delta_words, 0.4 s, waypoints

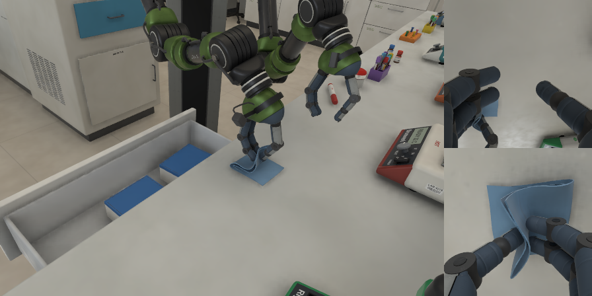R 120 411 537, 13 99 -11, -76 17 62, 0, tips 0 -2 144, 12 16 146, -12 15 146. L 273 342 627, -5 95 -30, 76 -16 -63, 36, tips 0 27 146, 12 -26 146, -12 -26 147. Camera 616, 4 60 80, 100 -7 0

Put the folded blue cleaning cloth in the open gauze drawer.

R right 8 up 1 near 6 tipaway 0 open 39t500473502i500512501m500513500 L right 0 open 1t500501500i500500500m500499500
